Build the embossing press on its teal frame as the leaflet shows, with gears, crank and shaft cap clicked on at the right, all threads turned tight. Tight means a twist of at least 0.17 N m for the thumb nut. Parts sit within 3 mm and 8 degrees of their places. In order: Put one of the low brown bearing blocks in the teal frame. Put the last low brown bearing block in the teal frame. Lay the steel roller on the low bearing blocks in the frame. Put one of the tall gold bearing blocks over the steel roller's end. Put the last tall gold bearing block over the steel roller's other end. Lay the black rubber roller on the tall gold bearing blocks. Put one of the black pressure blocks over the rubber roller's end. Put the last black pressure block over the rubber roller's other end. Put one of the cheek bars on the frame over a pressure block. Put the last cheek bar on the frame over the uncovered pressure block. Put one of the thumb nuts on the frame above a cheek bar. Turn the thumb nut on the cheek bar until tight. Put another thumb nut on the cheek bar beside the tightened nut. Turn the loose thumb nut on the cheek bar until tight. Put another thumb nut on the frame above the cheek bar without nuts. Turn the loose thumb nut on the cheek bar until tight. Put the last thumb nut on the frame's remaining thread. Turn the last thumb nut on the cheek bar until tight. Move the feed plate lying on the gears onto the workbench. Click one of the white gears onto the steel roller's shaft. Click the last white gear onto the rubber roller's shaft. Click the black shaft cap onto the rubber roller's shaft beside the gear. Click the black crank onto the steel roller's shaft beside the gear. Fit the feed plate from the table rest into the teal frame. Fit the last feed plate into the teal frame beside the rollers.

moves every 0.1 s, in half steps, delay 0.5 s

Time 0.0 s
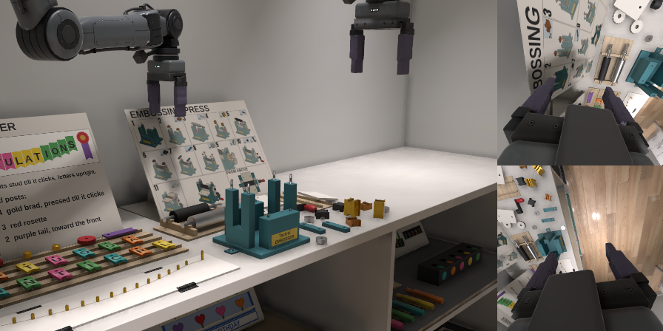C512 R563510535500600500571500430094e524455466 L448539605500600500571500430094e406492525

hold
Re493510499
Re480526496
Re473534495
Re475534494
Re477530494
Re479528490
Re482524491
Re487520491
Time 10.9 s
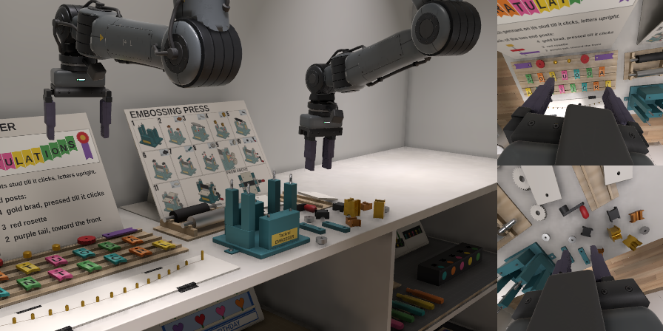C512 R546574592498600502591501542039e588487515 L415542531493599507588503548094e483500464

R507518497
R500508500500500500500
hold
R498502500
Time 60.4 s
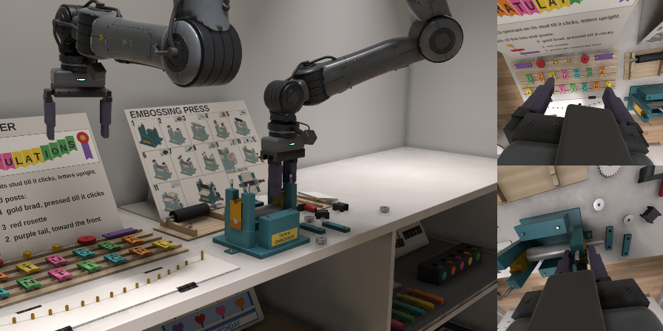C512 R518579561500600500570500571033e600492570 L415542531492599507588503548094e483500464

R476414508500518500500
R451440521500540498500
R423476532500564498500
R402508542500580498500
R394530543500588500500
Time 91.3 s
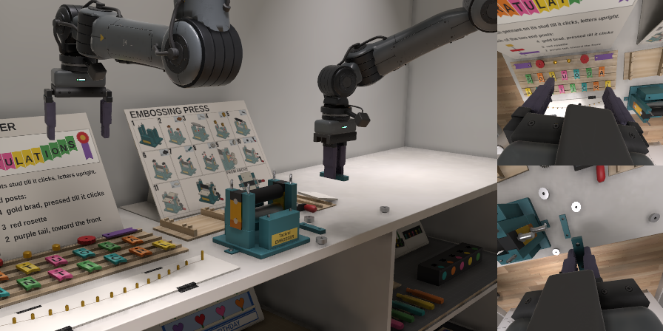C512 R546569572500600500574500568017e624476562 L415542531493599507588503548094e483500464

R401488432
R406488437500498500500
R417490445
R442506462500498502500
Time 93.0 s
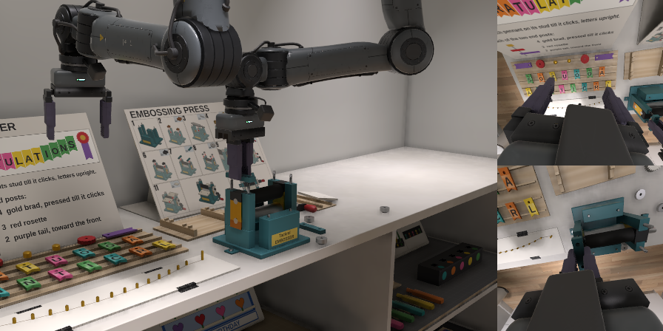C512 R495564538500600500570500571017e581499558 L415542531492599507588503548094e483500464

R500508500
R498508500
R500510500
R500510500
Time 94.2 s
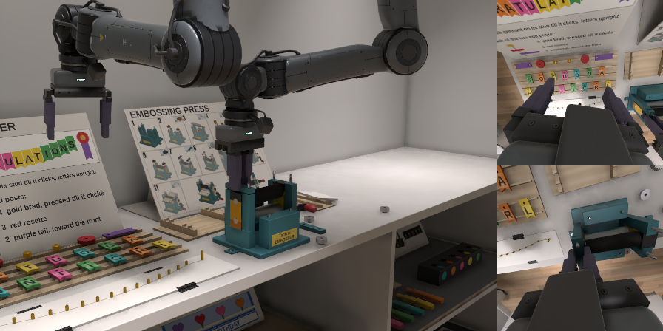C512 R495570538499600501570500571017e579499563 L415542531492599507588503548094e483500464

R500500500500500500510
R500500500500500500509
hold
hold
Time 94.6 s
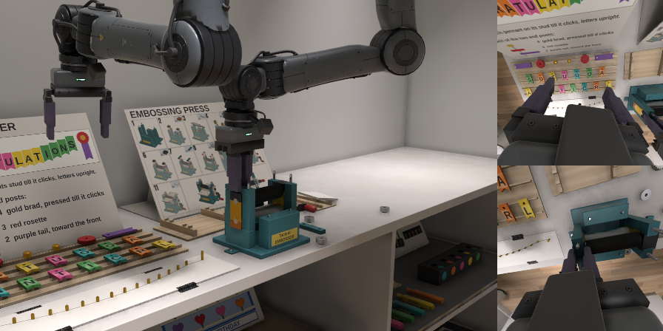C512 R495570538499600501570500571017e578499563 L415542531492599507588503548094e483500464

hold
hold
hold
hold
R500484500
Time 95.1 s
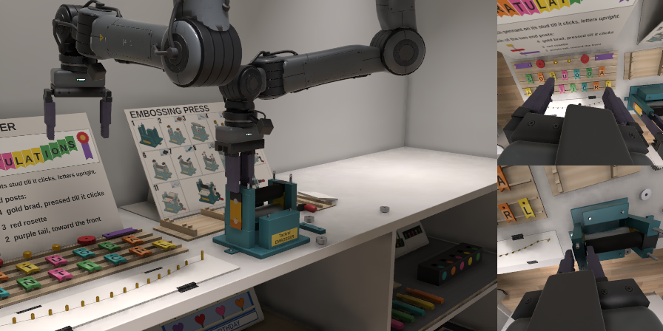C512 R495570538499600501570500571026e578499563 L415542531492599507588503548094e483500464

R502466502502500500500
R514452511504500503500
R532448524505502505500
R554468545509502508500
R570492560512502510500
R571506563514502511500
R563508553510502510500
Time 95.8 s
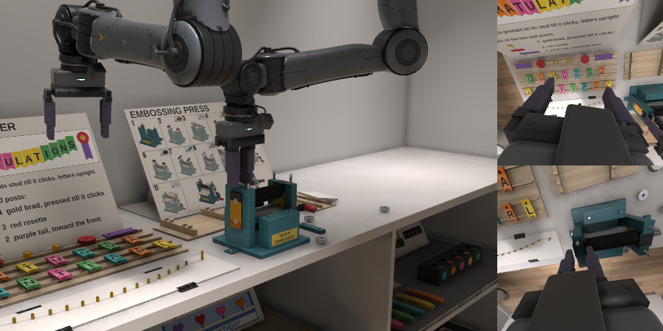C512 R495565538499600502570500571026e581499561 L415542531493599507588503548094e483500464

R556508547508502510500
R553510541508502510500
R551510540507502507500e473430609
R550510538507502507500e479438577
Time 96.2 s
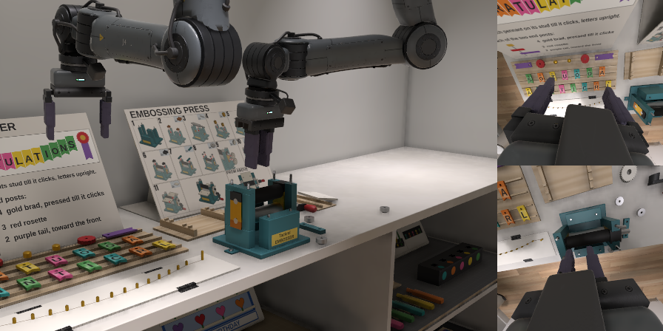C512 R508559549492599510571499570026e594491581 L415542531493599507588503548094e483500464

R554518535507502507506e470448561
R555534543509502508500e465464544
R553552545509502508500e485488515
R539576530507502505500e503516486
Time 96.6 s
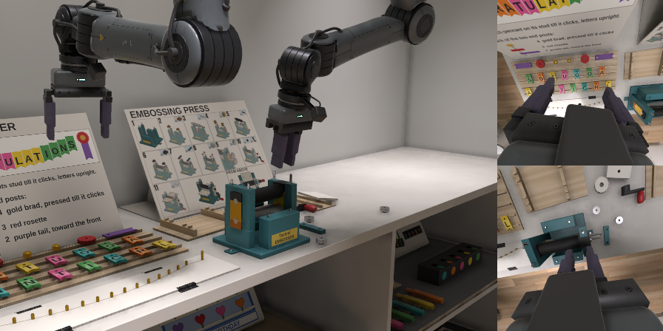C512 R519561558485598516573499569026e592479605 L415542531492599507588503548094e483500464

R521596516504500503500e498536469
R507594505502500502500e488538467
R502578500e485534471
R502550498e490524480
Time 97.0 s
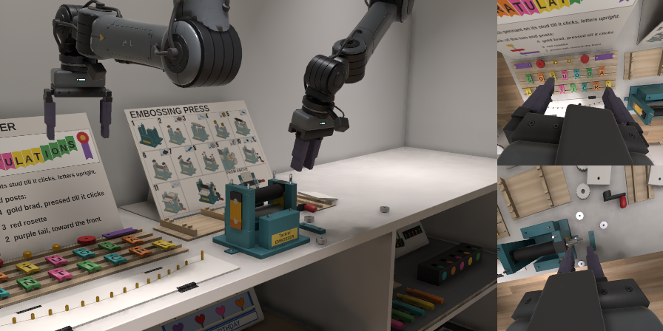C512 R532567568479595523574500568026e585468619 L415542531492599507588503548094e483500464

R500524500
R500510500
hold
hold
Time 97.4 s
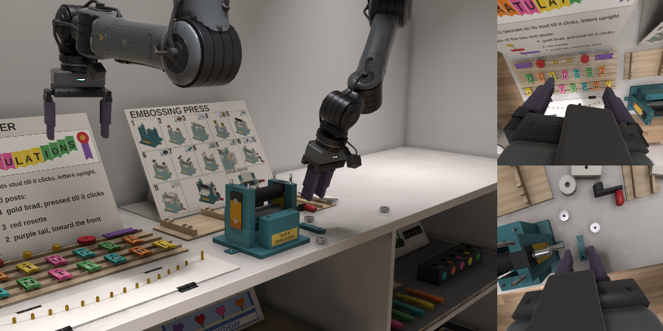C512 R536586572477594526574500567032e584476612 L415542531492599507588503548094e483500464

hold
hold
R500510500
R500520498
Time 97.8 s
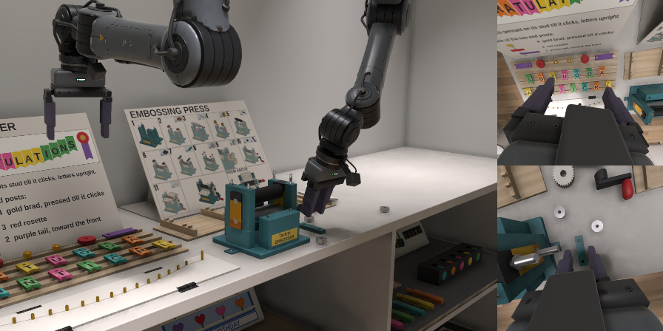C512 R536592572477594526574500567032e583477610 L415542531492599507588503548094e483500464

R500530498
R498534500
R500528498
R502518498
R500508500
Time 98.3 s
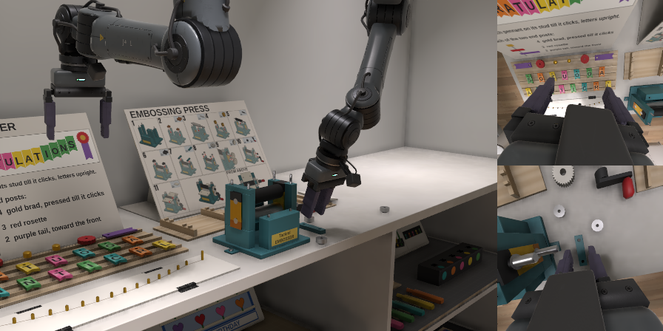C512 R536594572477594526574500567032e583478609 L415542531492599507588503548094e483500464

hold
hold
R500500500500500500468
hold
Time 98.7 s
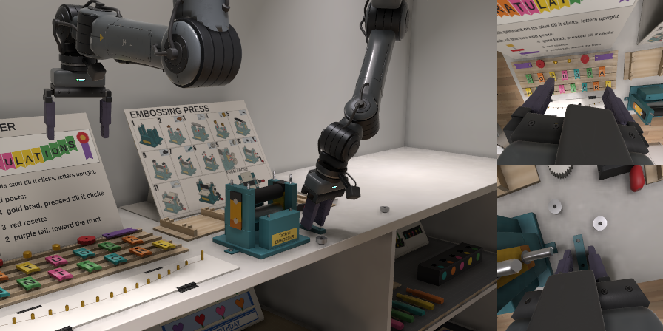C512 R536599571477594526574500567032e582481607 L415542531492599507588503548094e483500464

hold
hold
hold
hold
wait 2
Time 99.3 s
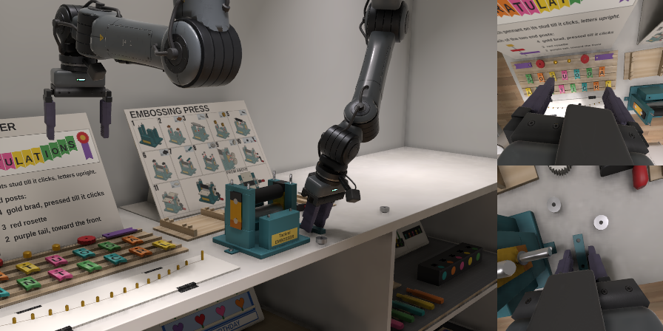C512 R536601571477594526574500567032e581481606 L415542531492599507588503548094e483500464

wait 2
R500486502e498490512
R500464502
R500434502
R500412498e519460538
R494398497e513458539
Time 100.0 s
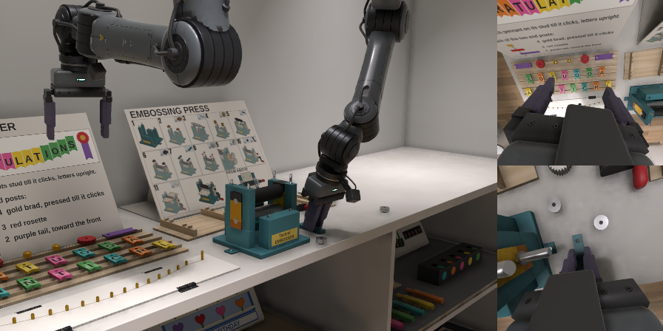C512 R536601571477594526574500567017e581481606 L415542531492599507588503548094e483500464

R483394491500498500500e517466528
R463402479500496500500e506484513
R445416469502496500500
R432432462502494500500
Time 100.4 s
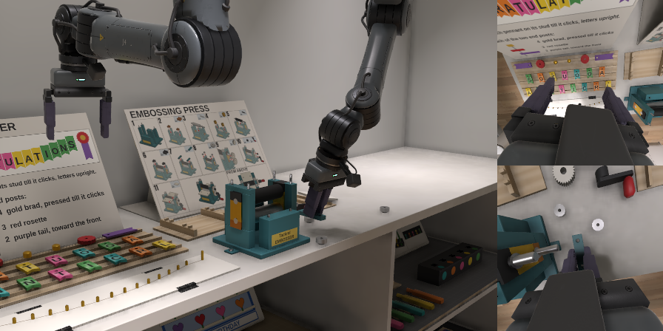C512 R536587571477594525574500567017e584475612 L415542531493599507588503548094e483500464

R434450461500494500500
R454482473500496500500
R474512485
R489520496
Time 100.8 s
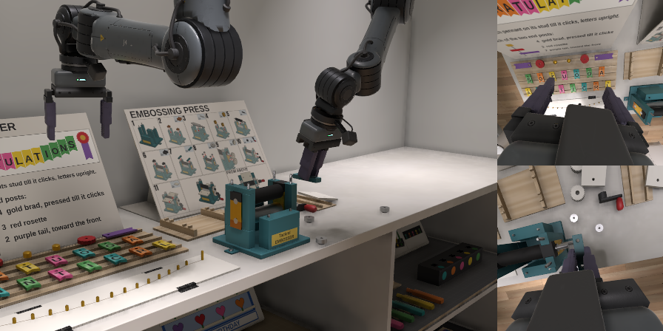C512 R529565567476594525573500569017e584471617 L415542531493599507588503548094e483500464

R496514499
hold
hold
hold
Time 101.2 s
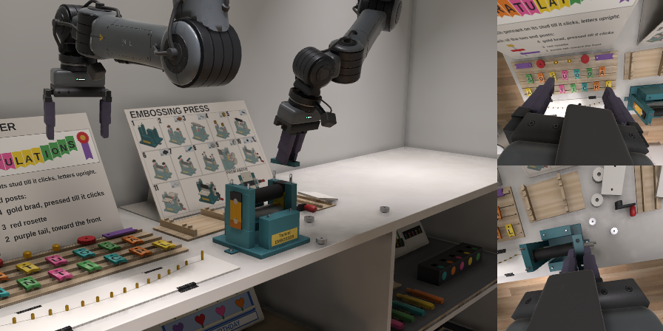C512 R519560561476594524571500571017e579474615 L415542531492599507588503548094e483500464

R500502498
R503506496
R502508498500500498500
R500508500
R500510500
R500510498
